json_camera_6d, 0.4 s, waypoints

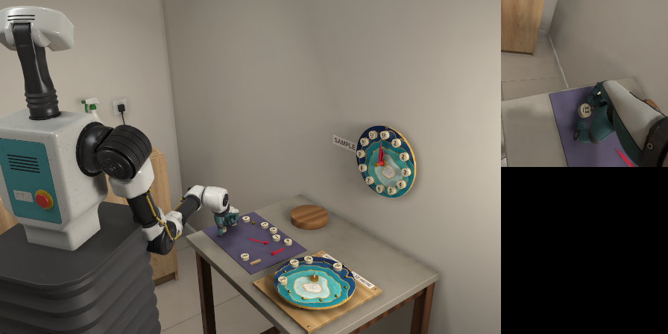R -99 238 1753, 3 91 41, 23 -41 88, 22, tips 17 21 107, 17 73 107, 7 44 74, -10 40 66, -21 39 60. Base. Camera 1729, -4 -91 -41
{"arm": {"position": [-0.099, 0.238, 1.753], "rotation": [-0.972, -0.069, 0.224, 0.232, -0.406, 0.884], "gripper": 0.022, "thumb": [0.017, 0.021, 0.107], "index": [0.017, 0.073, 0.107], "middle": [0.007, 0.044, 0.074], "ring": [-0.010, 0.040, 0.066], "little": [-0.021, 0.039, 0.060]}, "base": [0.000, 0.000, 0.000]}

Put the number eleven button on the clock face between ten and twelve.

{"arm": {"position": [-0.099, 0.238, 1.754], "rotation": [-0.972, -0.068, 0.224, 0.232, -0.407, 0.884], "gripper": 0.016, "thumb": [0.017, 0.025, 0.107], "index": [0.017, 0.068, 0.108], "middle": [0.006, 0.043, 0.074], "ring": [-0.010, 0.040, 0.066], "little": [-0.021, 0.039, 0.060]}, "base": [0.000, 0.000, 0.000]}
